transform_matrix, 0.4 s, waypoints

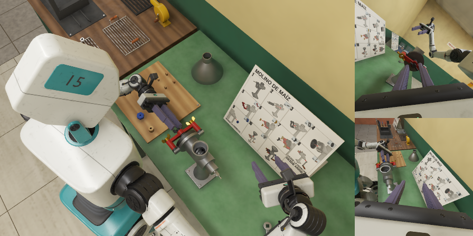R 341 -468 1156, 49 59 -64, 77 -64 0, 60. L 336 -103 998, -25 -97 0, -67 18 72, 32. Base. Camera -42 -536 2096, 33 36 -88, 62 -78 -9
right matrix: 0.413 0.768 0.489 0.341 0.491 -0.640 0.590 -0.468 0.767 -0.004 -0.642 1.156; gripper: 0.060
left matrix: 0.696 -0.672 -0.254 0.336 -0.181 0.178 -0.967 -0.103 0.695 0.719 0.003 0.998; gripper: 0.032
base: 0.000 0.000 0.000

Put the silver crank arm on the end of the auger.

right matrix: 0.413 0.768 0.489 0.341 0.492 -0.640 0.590 -0.468 0.767 -0.003 -0.642 1.156
left matrix: 0.697 -0.671 -0.254 0.426 -0.180 0.180 -0.967 0.020 0.694 0.720 0.005 0.999
